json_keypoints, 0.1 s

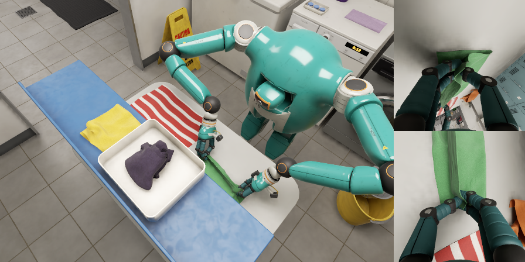R 445 -73 844, 47 33 -82, 88 -18 44, 0, tips 0 -3 143, 12 2 146, -12 2 145. L 466 142 845, 47 -33 -82, 88 18 44, 0, tips 0 3 145, 12 -4 147, -12 -3 146. Base. Camera 846 239 1809, -41 -37 -83, -70 72 2
{"right": {"points": [388.9, -112.7, 942.7, 436.5, -71.3, 840.1, 454.2, -74.8, 848.8], "thumb": [0.0, -2.7, 142.9], "index": [11.5, 2.4, 145.9], "middle": [-11.5, 1.5, 145.2]}, "left": {"points": [409.6, 181.5, 943.6, 475.3, 144.3, 849.8, 457.7, 140.6, 841.1], "thumb": [0.0, 3.0, 145.1], "index": [11.5, -3.9, 146.6], "middle": [-11.5, -2.7, 146.4]}, "base": [0.0, 0.0, 0.000]}

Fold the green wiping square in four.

{"right": {"points": [388.7, -112.7, 943.2, 436.2, -71.3, 840.6, 454.3, -74.9, 849.5], "thumb": [0.0, 20.3, 126.9], "index": [11.5, -19.6, 132.9], "middle": [-11.5, -17.5, 133.2]}, "left": {"points": [409.8, 181.8, 944.2, 475.5, 144.7, 850.4, 457.9, 141.0, 841.7], "thumb": [0.0, -25.0, 125.1], "index": [11.5, 20.1, 132.6], "middle": [-11.5, 19.3, 132.4]}, "base": [0.2, -0.1, 0.000]}
